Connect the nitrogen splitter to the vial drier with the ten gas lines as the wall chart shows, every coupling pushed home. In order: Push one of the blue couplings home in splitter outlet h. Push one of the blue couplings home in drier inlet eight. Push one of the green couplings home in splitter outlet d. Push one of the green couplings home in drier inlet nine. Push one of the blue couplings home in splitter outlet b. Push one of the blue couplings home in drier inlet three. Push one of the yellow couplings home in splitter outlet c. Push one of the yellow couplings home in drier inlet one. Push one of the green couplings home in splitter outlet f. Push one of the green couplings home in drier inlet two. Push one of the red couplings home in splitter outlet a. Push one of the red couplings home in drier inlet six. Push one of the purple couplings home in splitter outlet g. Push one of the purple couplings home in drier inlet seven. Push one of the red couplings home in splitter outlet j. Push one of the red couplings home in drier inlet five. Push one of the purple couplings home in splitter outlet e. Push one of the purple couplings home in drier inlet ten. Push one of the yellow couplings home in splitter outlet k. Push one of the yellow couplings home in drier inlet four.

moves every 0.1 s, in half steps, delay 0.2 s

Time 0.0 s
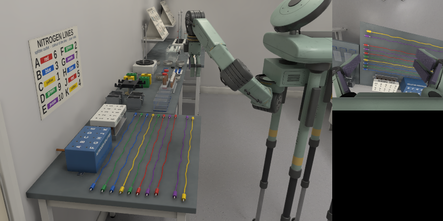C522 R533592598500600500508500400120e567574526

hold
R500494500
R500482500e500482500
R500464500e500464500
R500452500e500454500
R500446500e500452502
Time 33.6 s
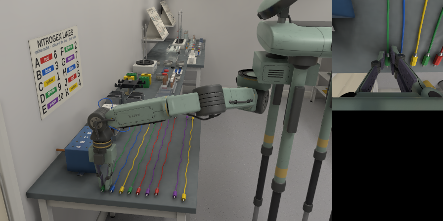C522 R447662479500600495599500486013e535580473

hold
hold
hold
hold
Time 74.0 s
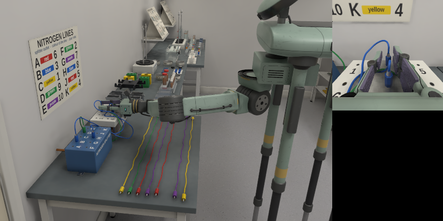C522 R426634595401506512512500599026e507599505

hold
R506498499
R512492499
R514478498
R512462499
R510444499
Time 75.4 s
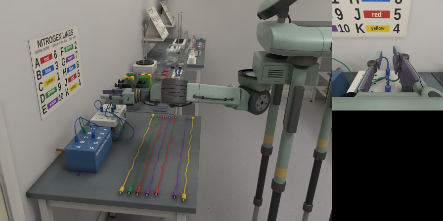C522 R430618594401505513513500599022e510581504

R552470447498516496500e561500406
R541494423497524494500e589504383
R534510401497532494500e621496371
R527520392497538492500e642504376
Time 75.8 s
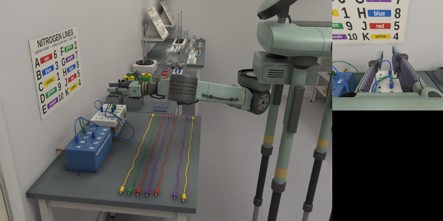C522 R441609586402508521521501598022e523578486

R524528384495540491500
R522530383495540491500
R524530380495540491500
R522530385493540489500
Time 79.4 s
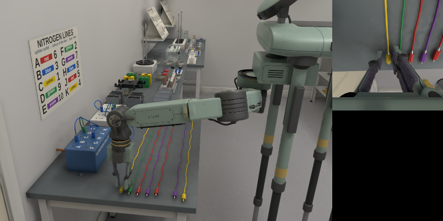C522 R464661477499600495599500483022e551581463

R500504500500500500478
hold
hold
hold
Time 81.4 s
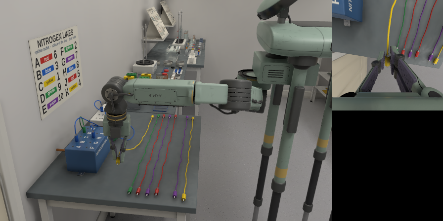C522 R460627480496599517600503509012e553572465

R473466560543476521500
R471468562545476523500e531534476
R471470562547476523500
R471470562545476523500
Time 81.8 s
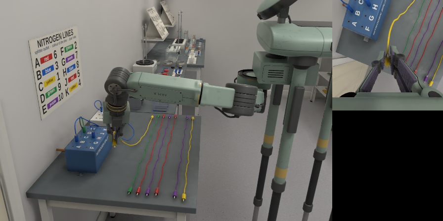C522 R455618491479588542595509528012e558577461

R471470562545476523500
R473470560545476523500
R473470558545476523500
R473470558543476523500
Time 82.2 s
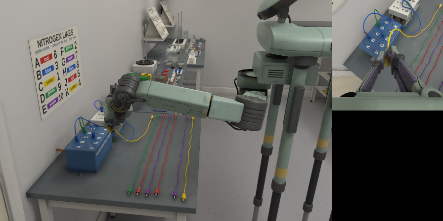C522 R449611504457566562587511548012e565587456

R471470558543474523500
R465472559543474523500
R448478555537470524500
R429488549531466524500
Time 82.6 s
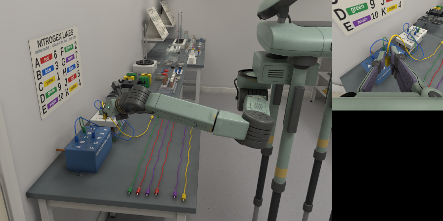C522 R443604516437537568575505566012e569599454

R410500543525460525500
R404514538517456522500
R421530530510454517500e420350554
R445546513505450511500e418366568
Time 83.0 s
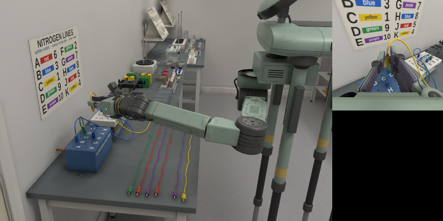C522 R427603526417511554555500584012e558591457

R473566495500450504500e432424557
R493578493498456498500e446486535
R501580494498470496500e461534511
R502574498498482496500e472546501
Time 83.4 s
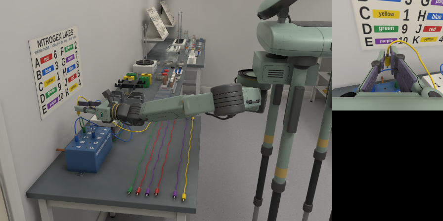C522 R417613529403503524524499597012e544576468

R502562500
R500544502
R500524500
R502510500500500500500
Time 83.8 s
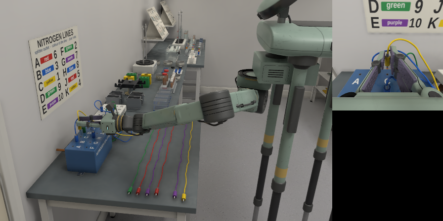C522 R417627528401505512512500599012e540585468

hold
hold
R500508500
R500516502
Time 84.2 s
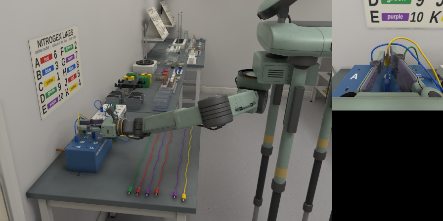C522 R418629528401505512512500599012e540586468

R500520502
R500520500
R500526500
R498536500
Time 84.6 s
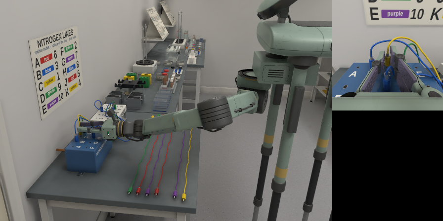C522 R418632528401505512512500599012e539589468

R498548500
R498558500
R496558500
R498554500
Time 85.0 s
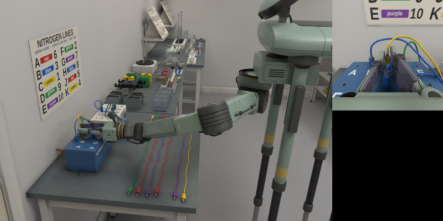C522 R418633528401501512512501599012e539594467

R498528500
R498510500
R500502500
R500498500
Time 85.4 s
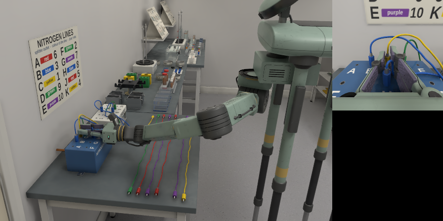C522 R418634528401501512512500599012e539593467

hold
hold
R500498500500500498514
hold
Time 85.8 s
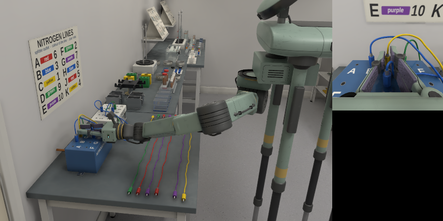C522 R417634528401504512512500599012e539591467

hold
hold
hold
hold
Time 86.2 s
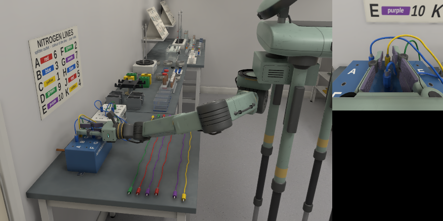C522 R417634528401505512512500599026e539590467

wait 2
R506498501
R512492501
R514474498e514472496
R512456499e514458500
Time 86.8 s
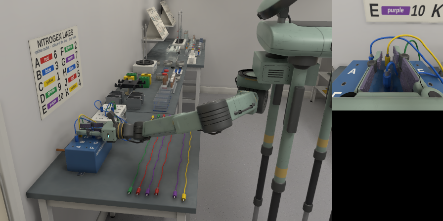C522 R418633528401505512512500599026e540589467

R510438497e517444504
R512428497500500500496e523444503
R526422497e541454491
R542424501500498498500e551464486
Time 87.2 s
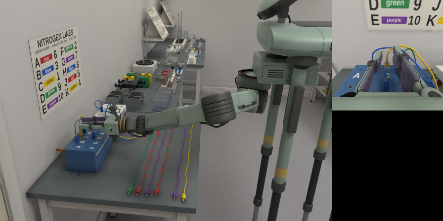C522 R421623528401505512512500599026e544579467

R554444512501492492500e541468491
R560466527504486485500e524466501
R554490548509476477500e486468520
R544510563510470469500e450478536
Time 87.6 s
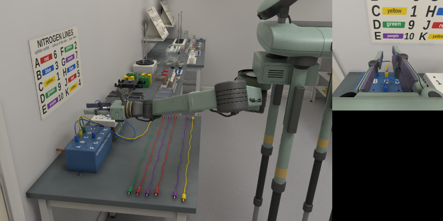C522 R430609529401509508508499600022e553570466

R539522574510466463500e421496548
R537526576511464460500e404520554
R538528578511464460500e391542563
R536528580511464460500e391530582
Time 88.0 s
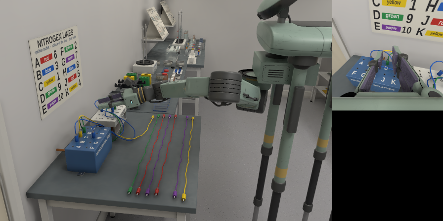C522 R440611542406532489486492599022e539570474

R538528580511464460500
R540526582511462460500
R540526584513462460500e427492612
R541524588514464464500e440496606
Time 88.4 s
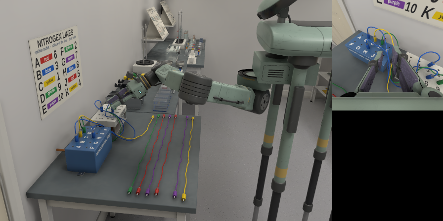C522 R449617558425559470458493591022e518573493

R545524593518464468500e448508603
R546526599523464473500e461500597
R549526605527462477500e469502592
R554526614530462480500e475504590
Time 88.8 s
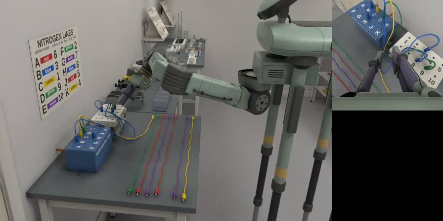C522 R458622578452579462435497576022e508573516

R554528616530462482500e482504583
R553528619532462482500e483514579
R555528620532460482500e483532573
R552530615532462482500e484542564
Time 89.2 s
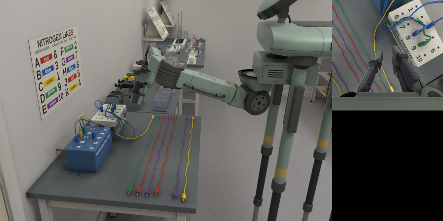C522 R470627602475592469415494553022e503574534

R547534603530466482500e488542548
R539542586530470484500e489544527
R527554561529474488500
R517564538527478493500
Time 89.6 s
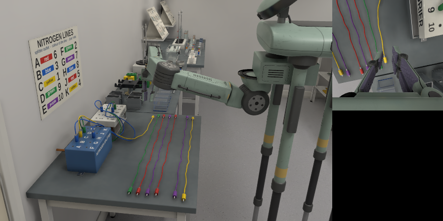C522 R481634625494599486404498528022e501583546

R506564517522484495500
R501554506518492498500
R498532500510496499500
hold
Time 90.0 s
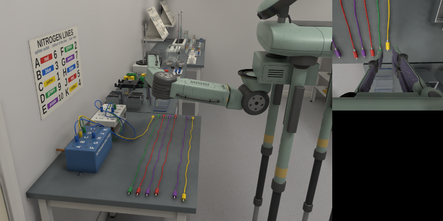C522 R484647632501600502401500513022e499594541

hold
R500500498
R500506496
R498528480500502500500e501506476
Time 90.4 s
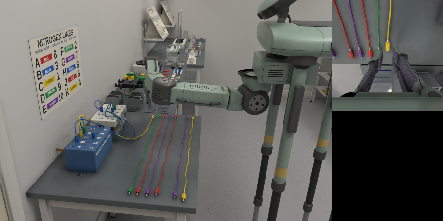C522 R484649632501600505401500512022e499595540

R496552466500504500500
R495556472
R499548490500502500500
R500528500
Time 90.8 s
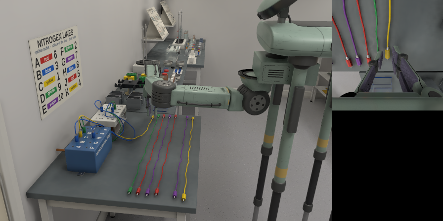C522 R483658627501600505401500514022e499599535

R500516500
hold
R500504500500500500478
hold
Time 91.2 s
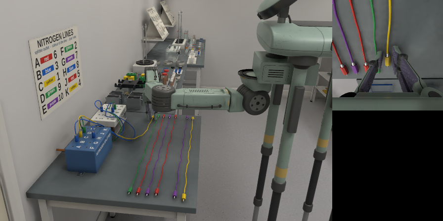C522 R483662627501600505401500514022e499601535

hold
hold
hold
hold
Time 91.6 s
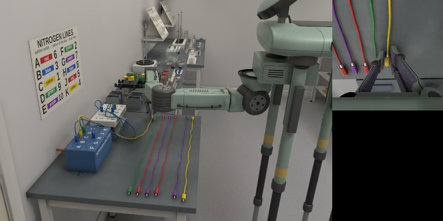C522 R483662627500600505401500514013e499601535

hold
hold
hold
hold
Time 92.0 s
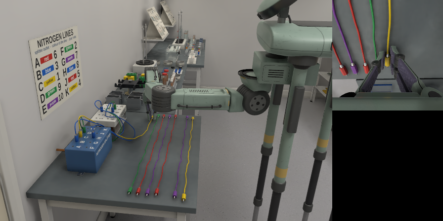C522 R483662627500600505401500514012e499601535

R502484498498500500500
R499462494494500501500
R496436486486500502500e502450516
R493422477478500503500e505434522
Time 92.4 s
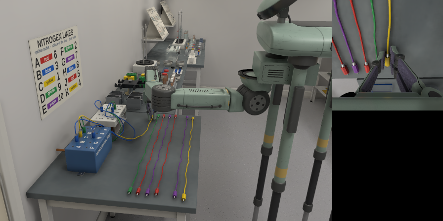C522 R483658626500600504401499514012e499599535

R481414460471506508500e507430525
R467416444467512510500e510432519
R453424427463518512500e513436507
R443434414461524515500e515442492
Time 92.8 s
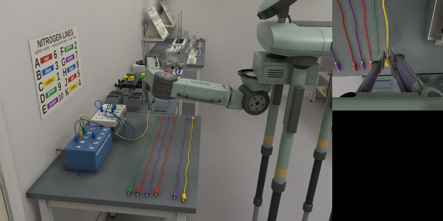C522 R479641618495599485402498519012e500585539

R436442407462530517500e517446478
R430440402462532519500e519446472
R430440404464530516500e520450469
R432442405464530516500e522454465
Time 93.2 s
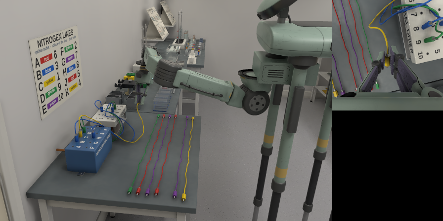C522 R466628599478590462408494539012e504573536

R435446409464530516500e526454463
R435446413464532518500
R439452425466532520500
R445464444472534521500e519484453
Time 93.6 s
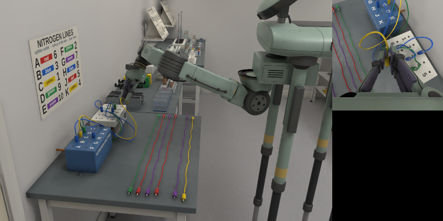C522 R451616580457574448420496560012e509563527

R450478466477536525500e508510447
R456488483483540528500e503528443
R459498497485540528500e503532445
R462502503487542530500e503540445
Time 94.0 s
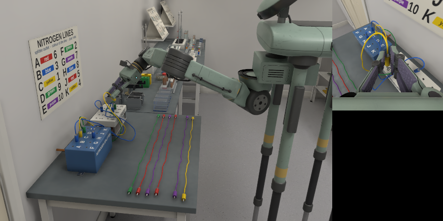C522 R440610572432555451439495579012e511564517

R464502506487542530500e501552441
R464502506489542529500e509544441
R463502509487542530500e516526448
R463502509487542530500e522514449
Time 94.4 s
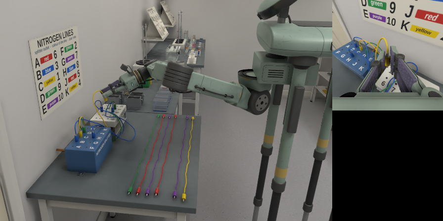C522 R432610573411535471467493594012e512573505

R466508506489540527500e522516451
R472518505491538525500e521522453
R478536505492534521500
R486552504496526515500
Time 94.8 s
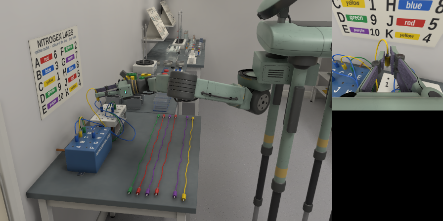C522 R425612574401513497497498600012e516577495

R494562501499518510500
R498564500501510506500
R500558500500506502500
R498544500
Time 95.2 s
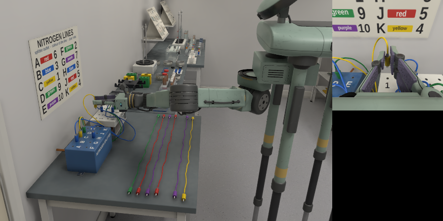C522 R423624575401505511511500599012e516587490

R498524498
hold
hold
hold
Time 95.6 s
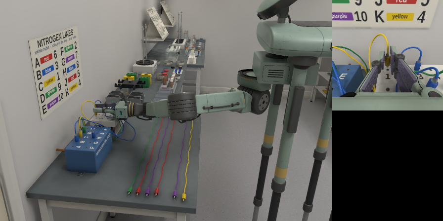C522 R423630575401505513513500599012e516591490

hold
R502506502
R502512504
R500518502
R500520500
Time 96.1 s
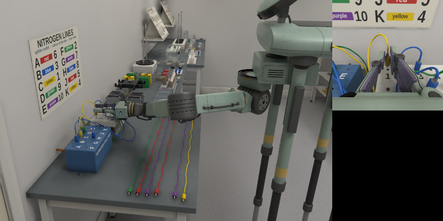C522 R423631575401505513513500599012e515592490

R500524502
R500534500
R500544500e493516509
R498554500e493520509
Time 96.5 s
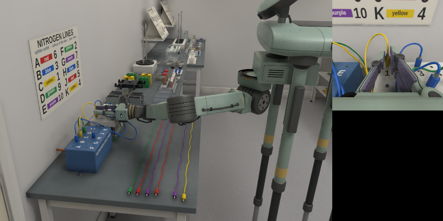C522 R424633575401503512512500599012e515595491

R498548500
R498544500
R500526500
R500508500
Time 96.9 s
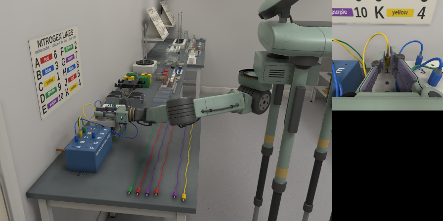C522 R424634575401500512512500599012e514597492

R500500500
R500496500
hold
hold
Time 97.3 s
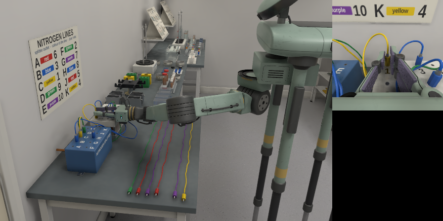C522 R423634575401504512512500599012e515594491

R502496500500500500510
hold
hold
hold
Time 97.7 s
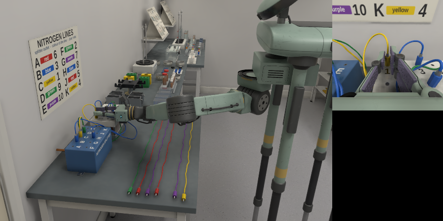C522 R423634575401505513513500599015e515594491

hold
hold
R516500500
R534496498
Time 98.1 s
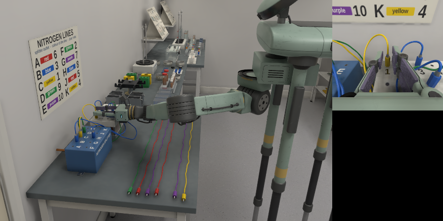C522 R423634575401505512512500599022e515594491

R554484494
R565470486
R569464474498504496500e543452459
R567460456495510495500e568434444
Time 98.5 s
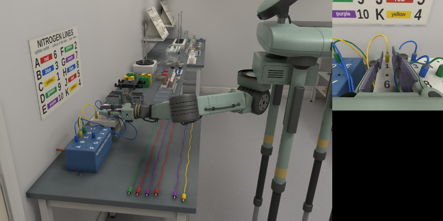C522 R434630574401505513513500599022e518591486

R556466429495516491500
R549478403494522485500e644444404
R537488391492528481500e668464405
R534492381492532481500
